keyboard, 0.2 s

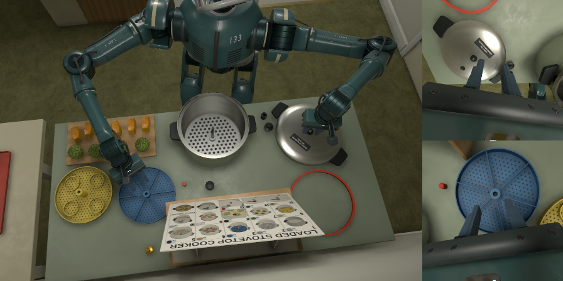R -257 1086 221, 26 90 -34, -80 0 -60, 45. L 353 942 374, -1 100 0, -99 -1 12, 32. Base. Camera 1962, 1 94 34, 100 -1 0

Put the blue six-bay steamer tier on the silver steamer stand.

R> d9 f14 s19
